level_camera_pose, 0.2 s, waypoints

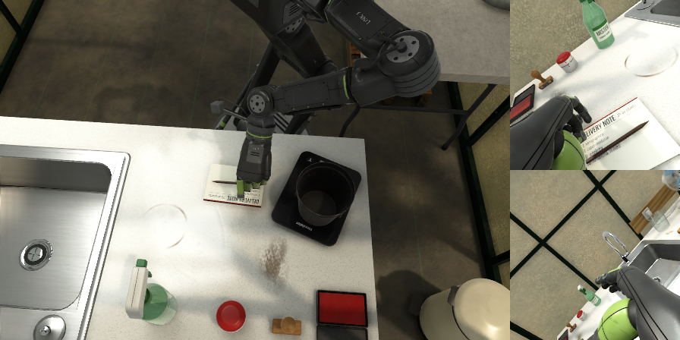R -290 480 762, 66 14 -74, -75 1 -66, 96, tips 15 -12 123, 21 106 124, 4 106 125, -13 107 122, -28 104 102. L -24 850 406, -11 99 2, 13 -1 99, 51, tips 14 2 117, 15 -85 112, 6 -44 74, -10 -41 65, -22 -40 58. Camera 891, 0 89 46, 100 0 0
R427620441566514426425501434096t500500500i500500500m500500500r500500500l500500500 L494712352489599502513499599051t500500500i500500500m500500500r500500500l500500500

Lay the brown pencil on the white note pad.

L494700352516599499514499599037t501487494i500502500r500500501
